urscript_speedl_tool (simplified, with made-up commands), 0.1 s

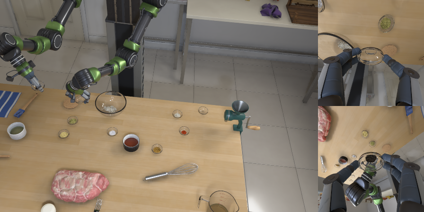R -512 1030 1051, 19 97 17, -66 0 75, 51, tips 0 -35 145, 12 33 146, -12 34 146. L -369 1250 1178, 4 97 25, -99 1 12, 51, tips 0 35 145, 12 -31 147, -12 -34 147. Base. Camera 1412, 4 74 68, 100 -5 0

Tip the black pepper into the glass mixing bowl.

right: speedl(in_tool([0.000, 0.000, 0.000, 0.00, 0.00, 0.00]), a=5)
right: rq_move(182)
right: set_thumb([0.000, 0.000, 0.000])
right: set_index([0.000, 0.000, 0.000])
right: set_middle([0.000, 0.000, 0.000])
left: speedl(in_tool([-0.111, 0.178, 0.177, -0.01, -0.02, 0.12]), a=5)
left: rq_move(183)
left: set_thumb([0.000, 0.000, 0.000])
left: set_index([0.000, 0.000, 0.000])
left: set_middle([0.000, 0.000, 0.000])
set_base([0.000, 0.000, 0.00])
